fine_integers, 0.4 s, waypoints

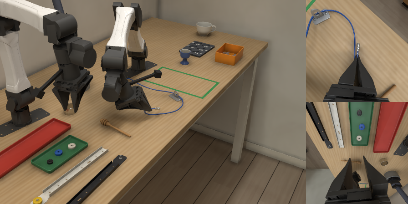R 317 -271 152, 0 17 -99, -94 -33 -6, 34. L 366 36 35, 24 39 -89, 67 -73 -14, 2. Camera 1148 -850 756, -56 65 -51, 75 66 2
31739,-27085,15195,-24473,17321,1424,3419,36556,3569,3545,-26270,-9677,-5380,199

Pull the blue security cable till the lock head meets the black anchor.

31735,-27082,15178,-24468,17332,1429,3420,36176,3359,3005,-26421,-9519,-4975,0
